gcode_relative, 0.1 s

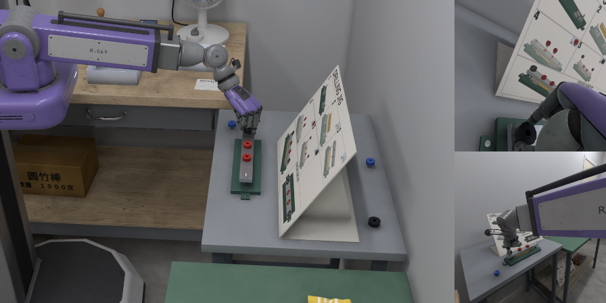R 654 -19 907, 0 2 -100, 78 -62 -1, 5, tips 15 29 122, 15 66 123, 7 33 70, -8 28 65, -16 31 56. Base. Camera 510 -1499 1844, 5 82 -57, 100 -5 1

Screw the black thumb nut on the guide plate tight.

G91 G1 X0.0 Y0.0 Z0.0 A0.0 B-0.2 C-11.6 S0.0
